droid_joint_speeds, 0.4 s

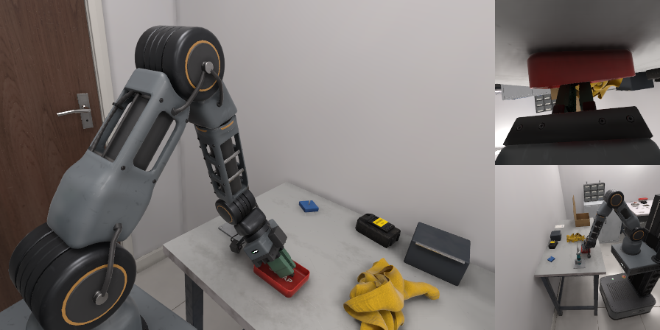R joints 5 30 131 -84 44 -28, 414 -161 849, 11 -71 -70, 99 16 0, 9. Torso joints 466. Base. Camera -60 -319 1317, 79 47 -40, 53 -84 7

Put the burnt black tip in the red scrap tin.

[0.00, 0.01, 0.00, -0.01, 0.00, 0.01, 0.74, 0.000, 0.000, 0.000, 0.000]
